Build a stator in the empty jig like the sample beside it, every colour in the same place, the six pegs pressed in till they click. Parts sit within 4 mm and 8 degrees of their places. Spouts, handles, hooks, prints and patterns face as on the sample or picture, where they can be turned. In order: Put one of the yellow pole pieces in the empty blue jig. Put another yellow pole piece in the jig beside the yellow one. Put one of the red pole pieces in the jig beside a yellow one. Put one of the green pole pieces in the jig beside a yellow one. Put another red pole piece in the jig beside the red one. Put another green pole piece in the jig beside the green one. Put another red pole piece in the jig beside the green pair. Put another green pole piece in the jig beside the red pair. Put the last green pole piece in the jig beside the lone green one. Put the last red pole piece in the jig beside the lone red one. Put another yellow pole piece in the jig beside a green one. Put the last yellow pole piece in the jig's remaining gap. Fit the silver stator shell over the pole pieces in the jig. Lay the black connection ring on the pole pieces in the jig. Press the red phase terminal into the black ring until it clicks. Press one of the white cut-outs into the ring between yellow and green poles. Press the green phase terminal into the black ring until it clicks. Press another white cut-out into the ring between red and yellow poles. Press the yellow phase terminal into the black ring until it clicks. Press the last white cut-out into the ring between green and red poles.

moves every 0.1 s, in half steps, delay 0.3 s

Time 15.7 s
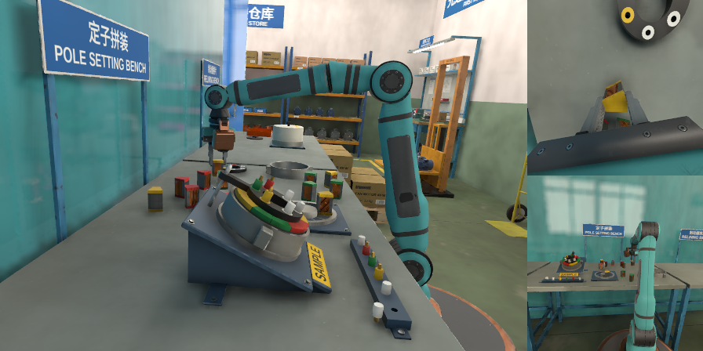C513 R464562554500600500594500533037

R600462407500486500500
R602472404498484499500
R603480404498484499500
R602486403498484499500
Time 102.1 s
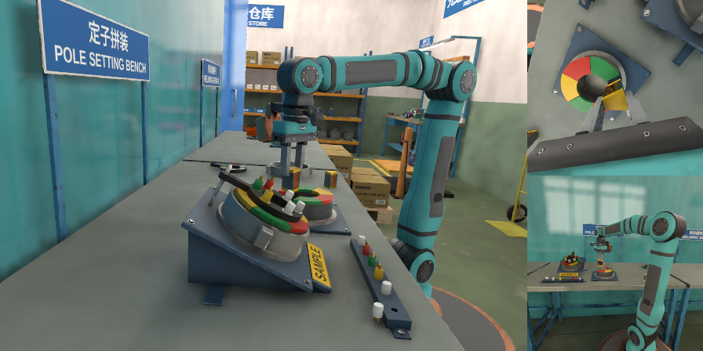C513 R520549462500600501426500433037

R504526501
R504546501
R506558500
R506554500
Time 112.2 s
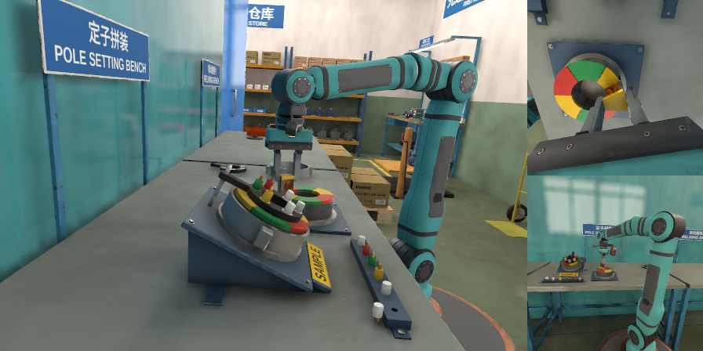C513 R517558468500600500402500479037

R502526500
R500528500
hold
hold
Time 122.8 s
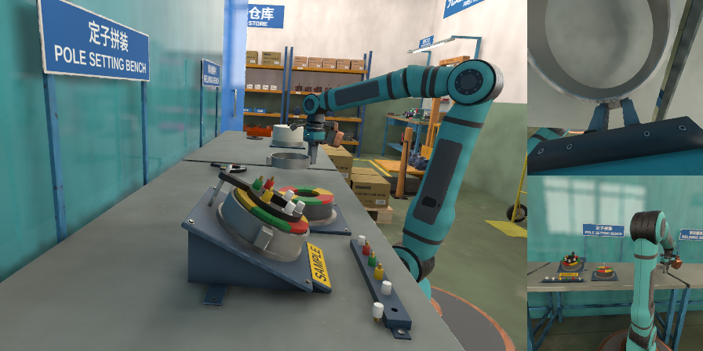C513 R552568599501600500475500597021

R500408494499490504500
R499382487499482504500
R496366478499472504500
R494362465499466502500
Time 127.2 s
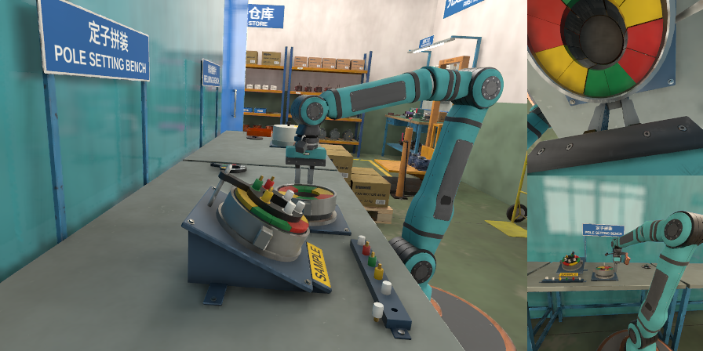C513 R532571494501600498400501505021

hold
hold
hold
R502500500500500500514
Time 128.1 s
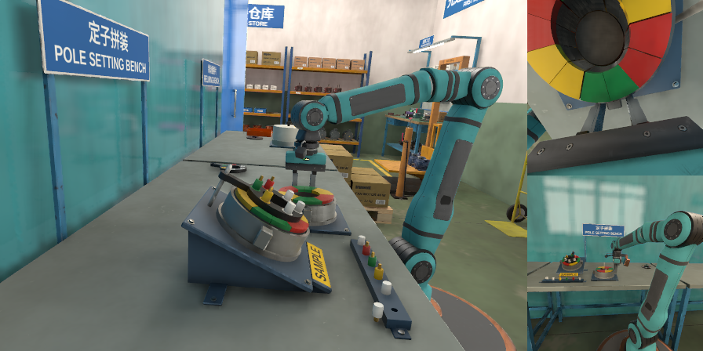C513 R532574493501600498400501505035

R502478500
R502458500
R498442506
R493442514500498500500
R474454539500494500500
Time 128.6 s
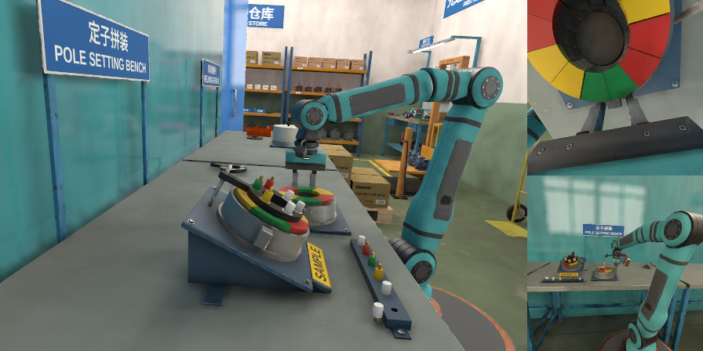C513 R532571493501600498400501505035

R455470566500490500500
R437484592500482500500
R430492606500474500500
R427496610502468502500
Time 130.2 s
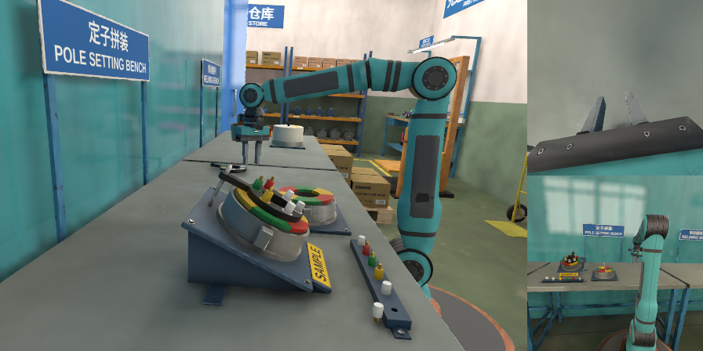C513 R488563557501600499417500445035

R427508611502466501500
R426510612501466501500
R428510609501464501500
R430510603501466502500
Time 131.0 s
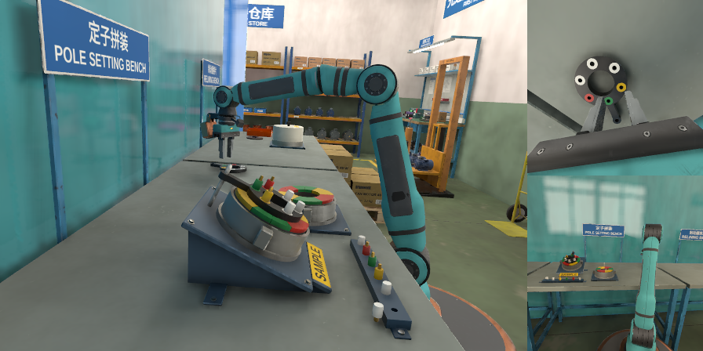C513 R464566593501600499445500417035

R495502507
R500498500
hold
hold
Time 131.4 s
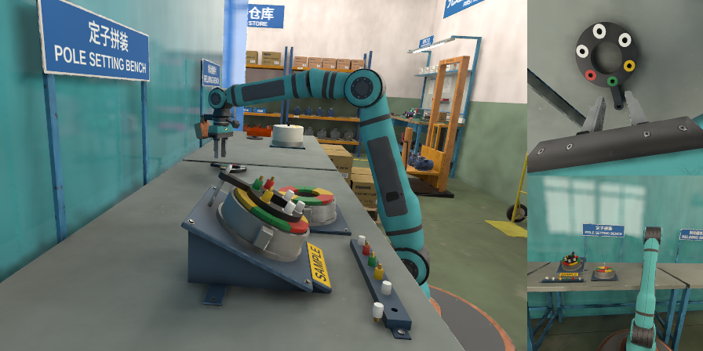C513 R458568601500600499452499412035

R502512499500498500494
R502526499
R502540499
R501542497
R501534497
R501524497
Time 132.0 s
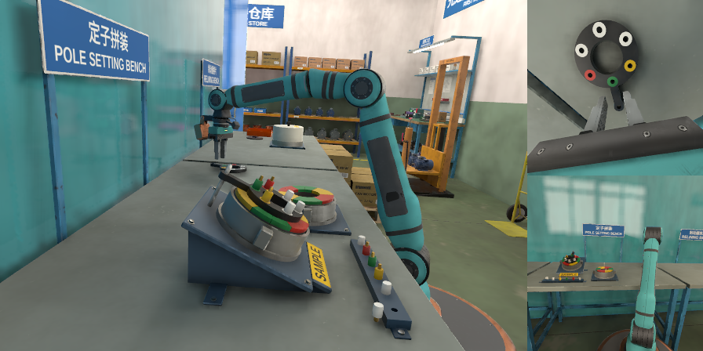C513 R458571602500600499453500412029

R502512499
hold
hold
hold
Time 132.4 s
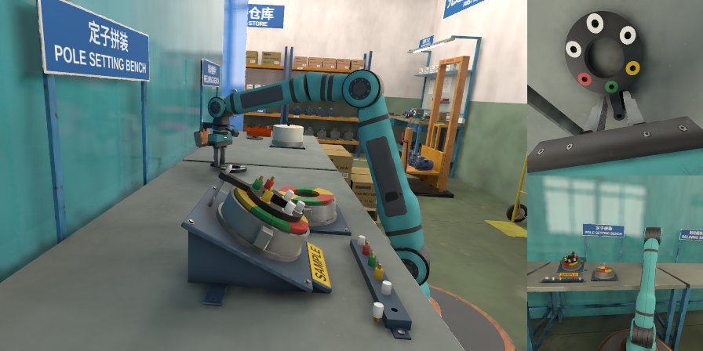C513 R458578601500600499453500412029

R502496499501500502478
hold
hold
hold
hold
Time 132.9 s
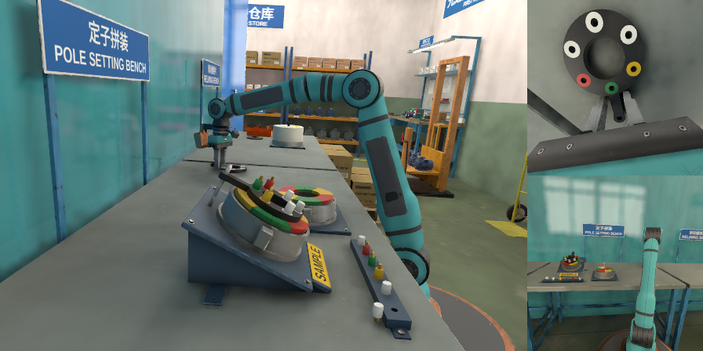C513 R458578601500600499453500412025

hold
R503486494
R508472482
R522460452
R535458420500496500500
R546460396499494498500
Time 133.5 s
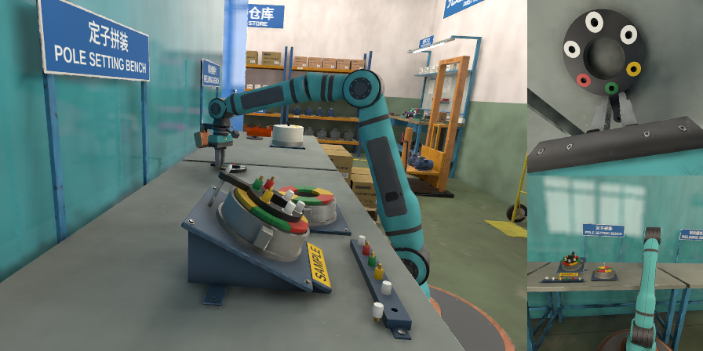C513 R459577601499600500453500412016

R552462384499490498500
R553466381499488498500
R552470379499488498500
R553472378499488498500
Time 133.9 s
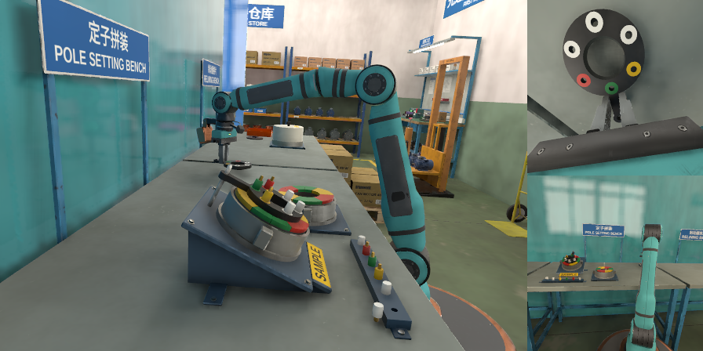C513 R464571587499600500455500411016

R554474380499488498500
R555474379498486501500
R555474379498488501500
R554474377497488499500
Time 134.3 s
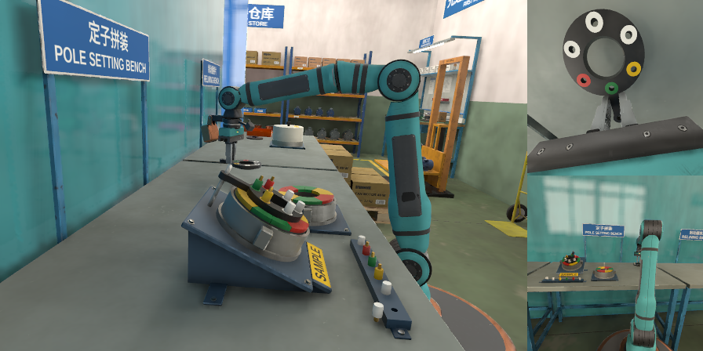C513 R474565564500600501463501407016

R554474379499488498500
R552476379499486498500
R554476378497486499500
R554476378498488499500
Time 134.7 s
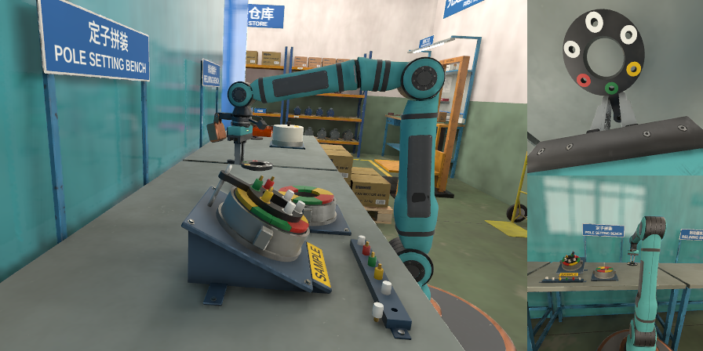C513 R484561542500600501470500405016

R554478378498488499500
R554476379498488500500
R554478379498488500500
R556478378498488498500
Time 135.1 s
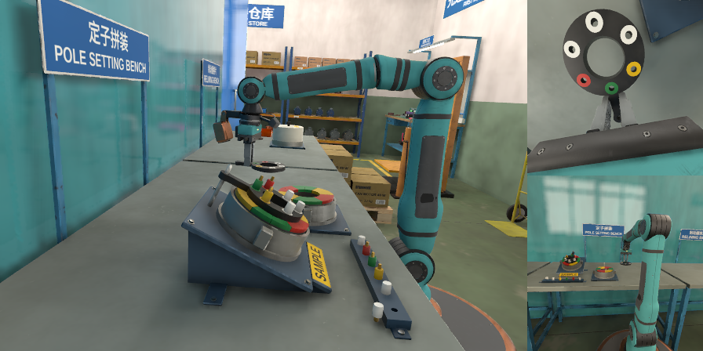C513 R493558521500600501477500403016

R554478378500488498500
R554478379500486498500
R554480378498486498500
R553482382498488498500
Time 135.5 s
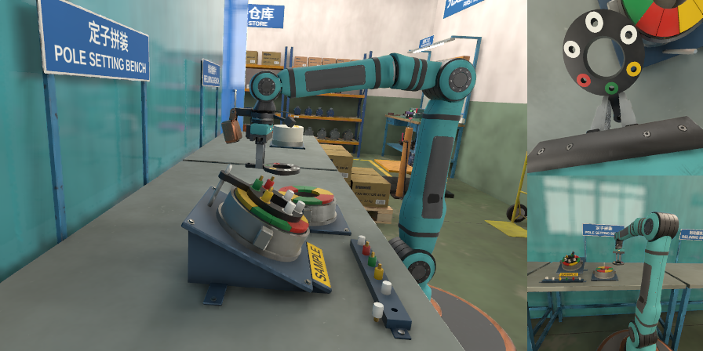C513 R502555500500600501484501401016

R550484390498490498500
R540490412498492500500
R527496438498494500500
R516500467
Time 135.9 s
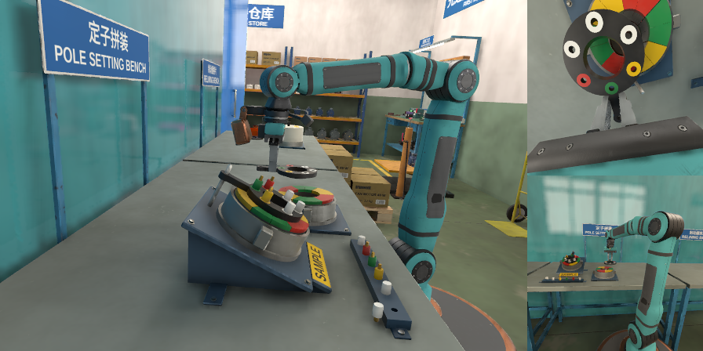C513 R511552479500600501492501400016

hold
hold
hold
hold
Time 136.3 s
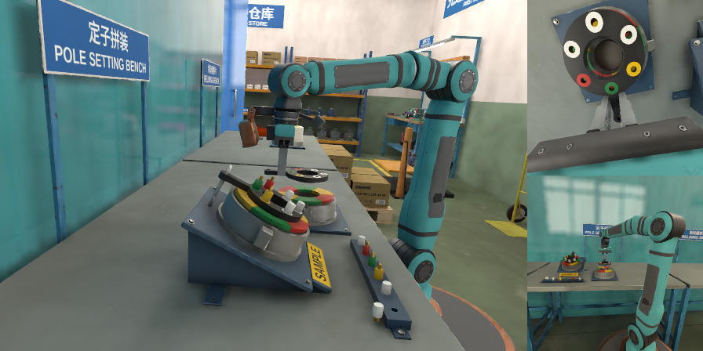C513 R514552471499600500495500400016

R502496500500498498500
R502500500
R502510502
R502520502
R502528502
R502530502
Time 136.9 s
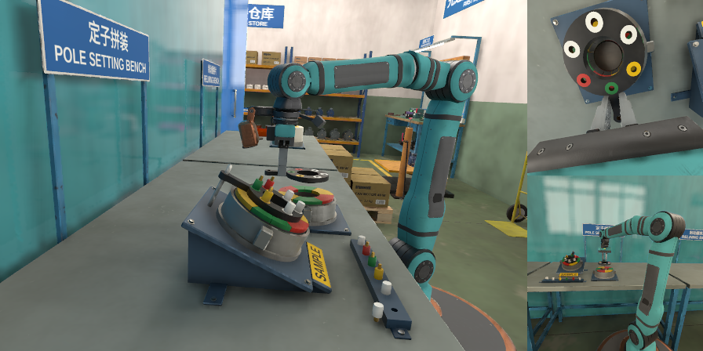C513 R514552471500600500495500400016

R502530502
R504528502
R504528500
R502520500
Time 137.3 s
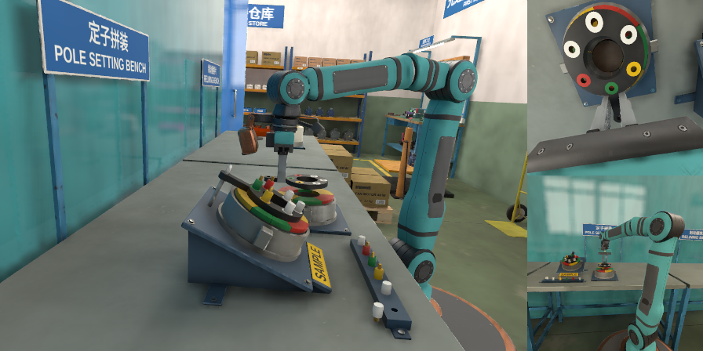C513 R514558471500600500495500400016

R502510500
hold
hold
hold
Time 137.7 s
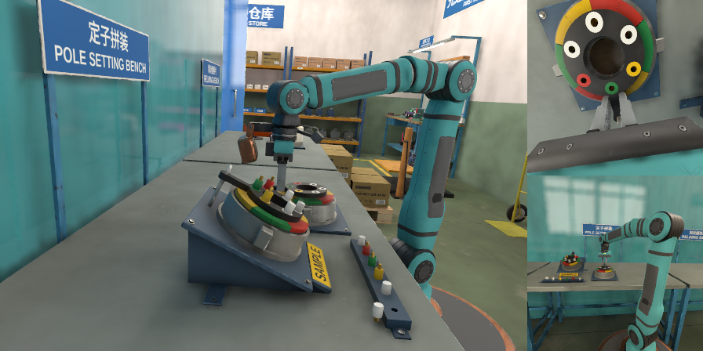C513 R514562471500600500495500400016

R504500502500500500514
hold
hold
hold
hold
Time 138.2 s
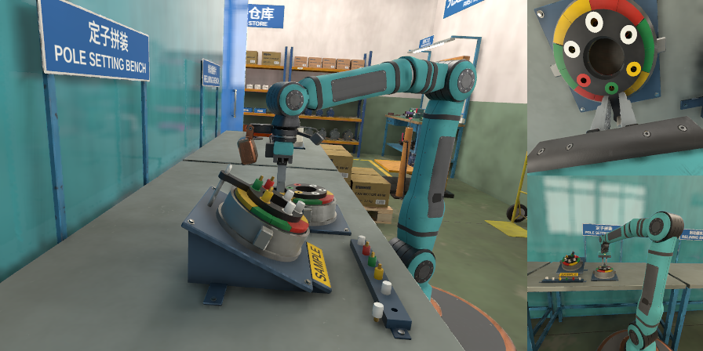C513 R514563471500600500495500400021

R502496500
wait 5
R502498502
R502498504
hold
hold
hold
R502480500
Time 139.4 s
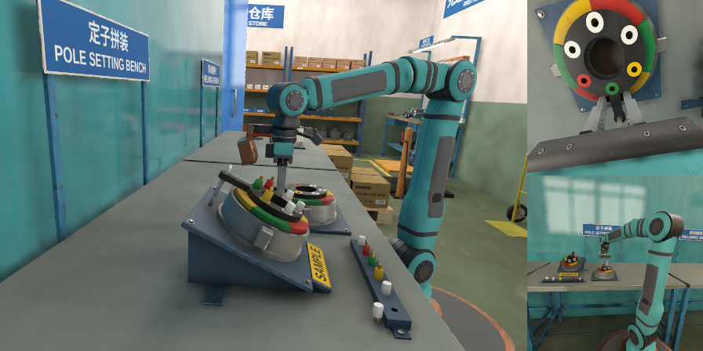C513 R514563472500600500495500400030

R506466498
R515458483500502500500
R528464463500504500500
R547474434500514500500
R561486414500522500500
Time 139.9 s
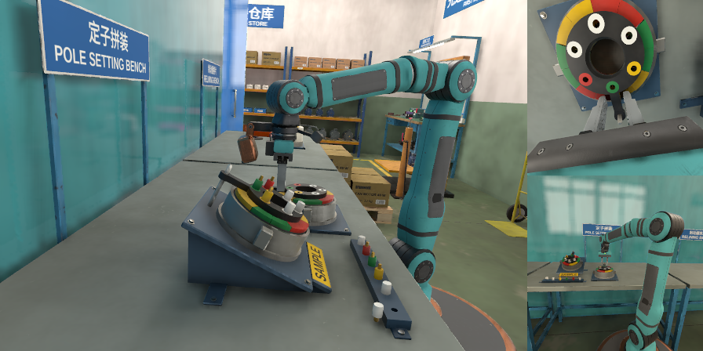C513 R515560471500600500495500400030

R573494400498528500500
R575500397498530500500
R576504395498530498500
R576506393500532498500
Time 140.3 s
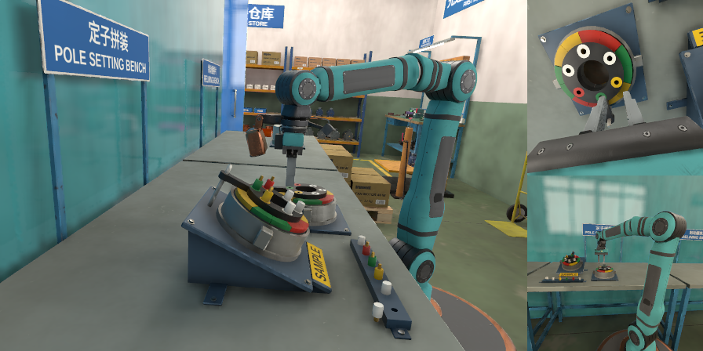C513 R522556460500600500486500401030

R578510391500532498500
R576512393500532500500
R576514394498532501500
R575516395498530501500
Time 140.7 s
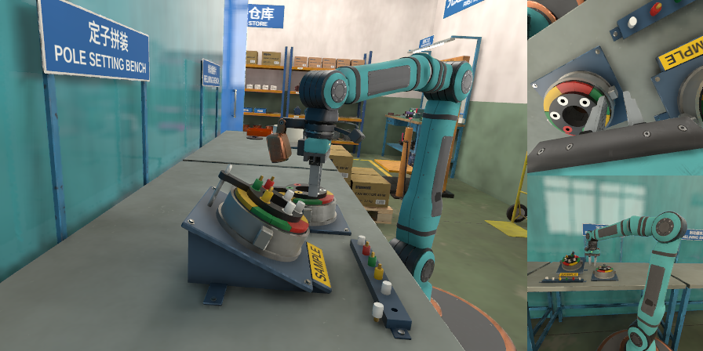C513 R534557443500600500471500404030

R571522402497528499500
R561526415499526498500
R543528440499520498500
R528526463499514498500
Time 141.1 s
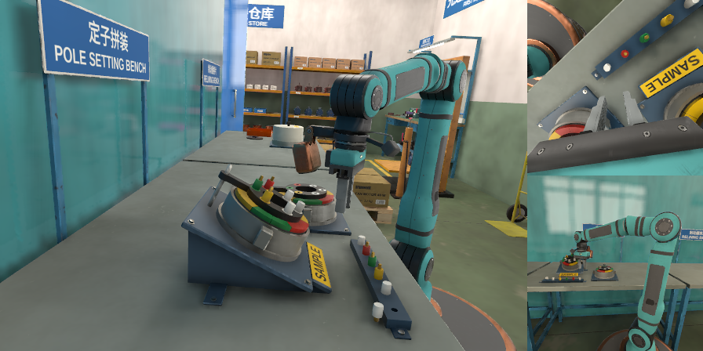C513 R548560422499600500451500413030

R514516485
hold
hold
R503498500
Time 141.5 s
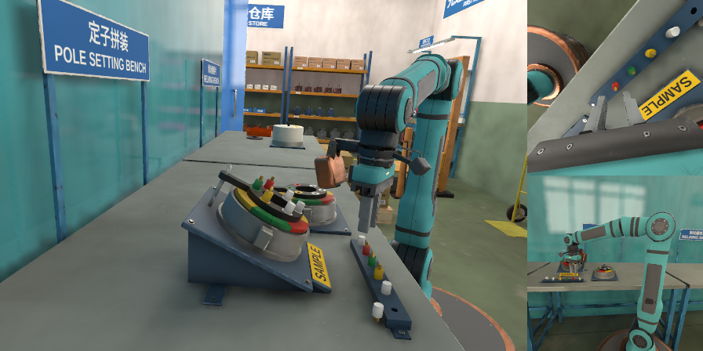C513 R555564412500600500442500419030

hold
R503500500
R501512502500502500500
R501526502
R501540502
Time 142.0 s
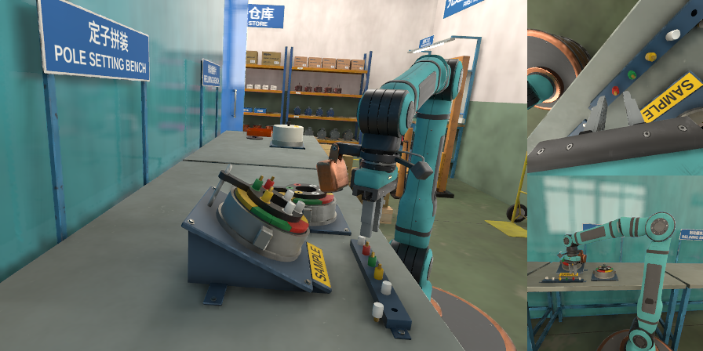C513 R556565412500600500441500419030

R501542502
R501536502
R501524502
R503512500
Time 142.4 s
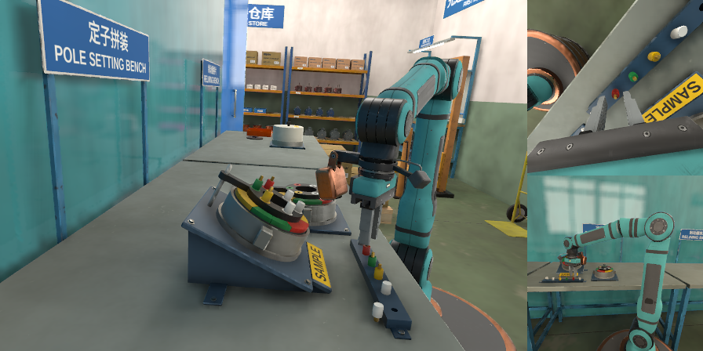C513 R556570412500600500440500420030

R503504500
hold
hold
R501498502501500502470
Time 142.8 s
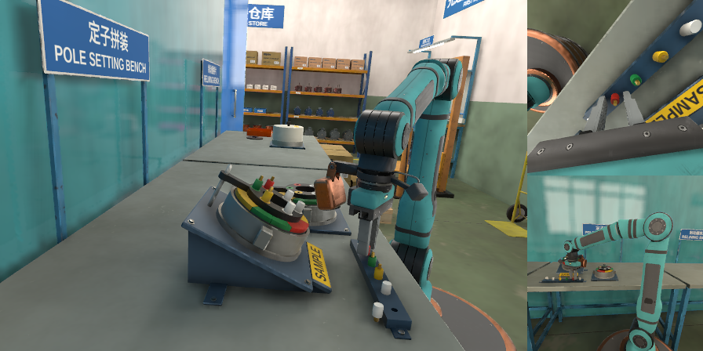C513 R555575412500600500440500420030

hold
hold
hold
hold
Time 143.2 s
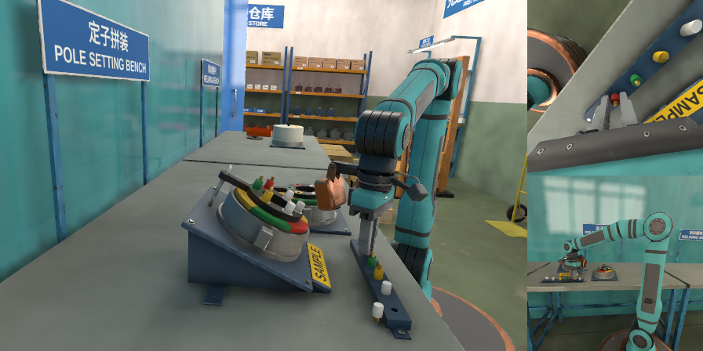C513 R555575412500600500440500420014

hold
R503478500
R501458504
R494436522
R483428545
R471430574
R462438596
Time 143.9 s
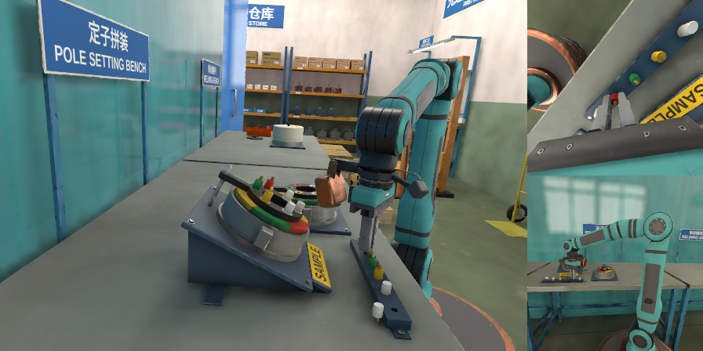C513 R555571412500600500440500420013

R456450608
R453458615
R452466616
R451472619
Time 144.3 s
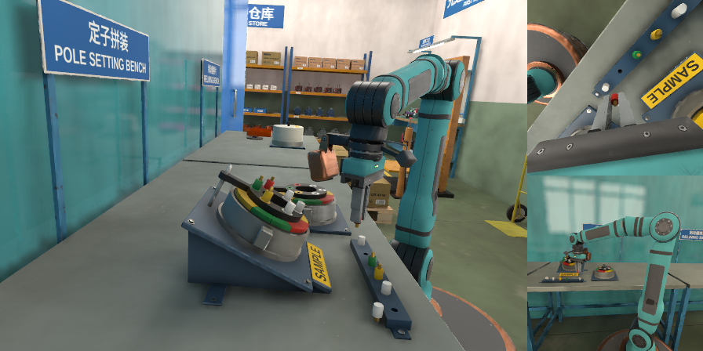C513 R551561423500600500440500420013

R451476619
R450478620
R450480620
R450484620
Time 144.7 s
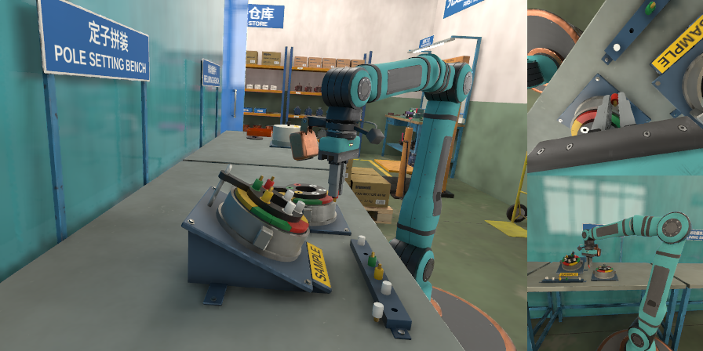C513 R541554445500600500440500420013

R452490616
R457498607
R467508582
R478516554
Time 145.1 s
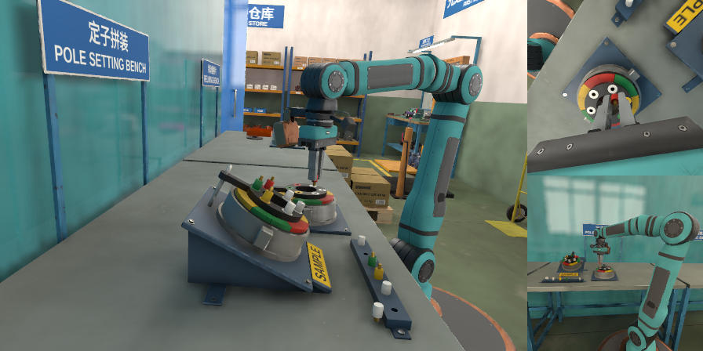C513 R533551463500600499440500420013

R490514527
R497508510500500500500
hold
hold
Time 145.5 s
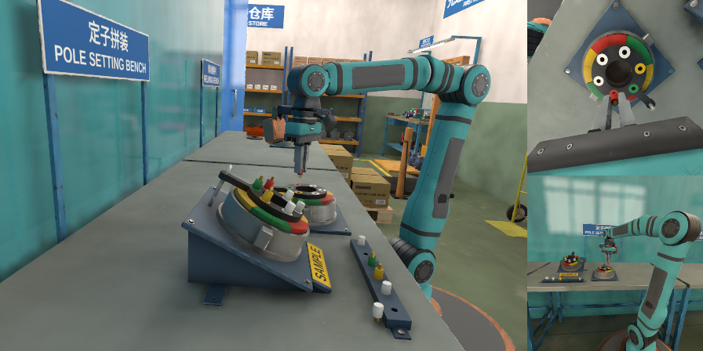C513 R526552479500600500440500420013

hold
hold
R501506502
R501514502
R501520502
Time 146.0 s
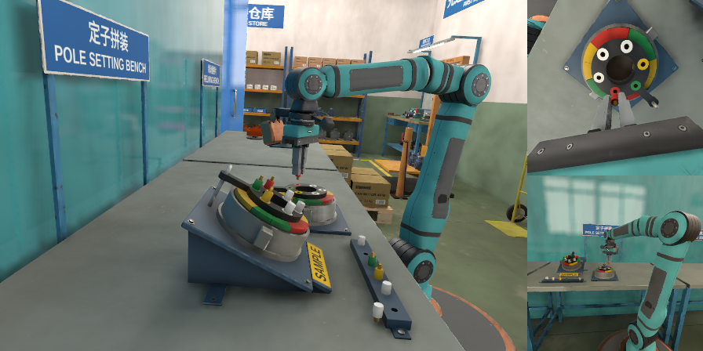C513 R526553480500600500440500420013

R503522500
R504522502
R504522502
R501528502
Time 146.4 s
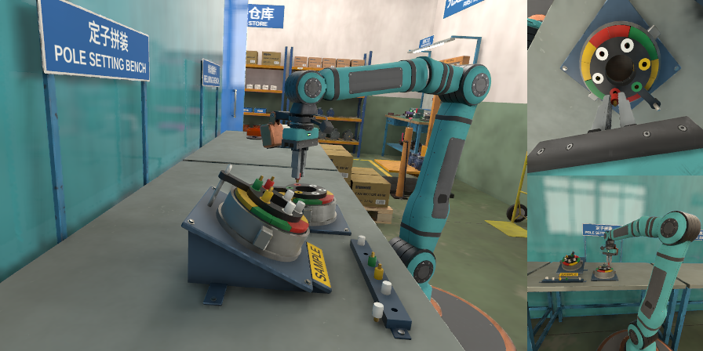C513 R526556480500600500440500420013

R501532502
R503530500502500499500
hold
R503516500
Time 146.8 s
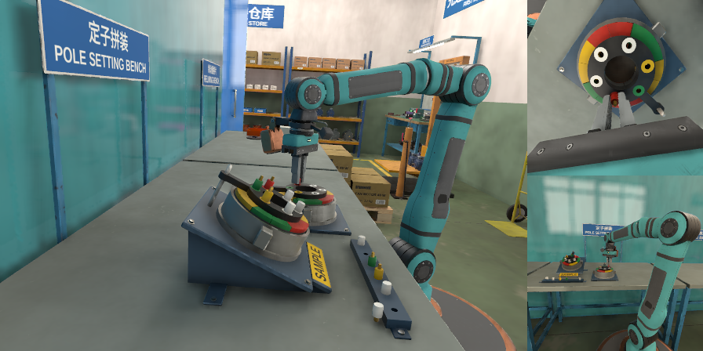C513 R526559480500600500440500420014

R503502500
R503500500
hold
hold
R503500500500500500515
